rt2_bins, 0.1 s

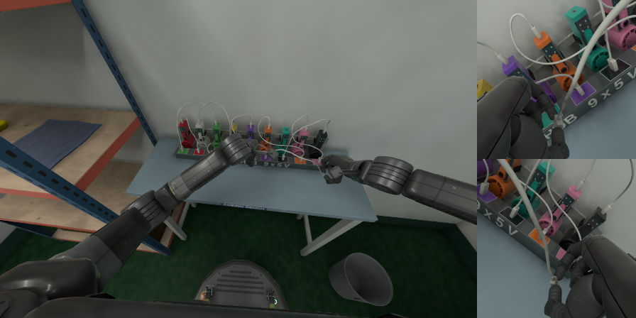R 442 -294 94, 10 7 -99, 99 5 10, 1, tips 18 36 106, 19 58 108, 6 45 62, -10 42 56, -22 41 51. L 513 -33 84, 9 -14 -99, -98 19 -11, 4, tips 17 -34 106, 19 -60 108, 6 -45 62, -10 -43 56, -22 -42 50. Base. Camera 91 2 579, 65 4 -76, 5 -100 0

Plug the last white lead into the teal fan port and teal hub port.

0 132 143 131 140 128 126 255 128 128 128 128 128 128 128 128 128 128 128 128 128 128 128 137 127 126 120 131 132 255 128 128 128 128 128 128 128 128 128 128 128 128 128 128 128 128 128 128
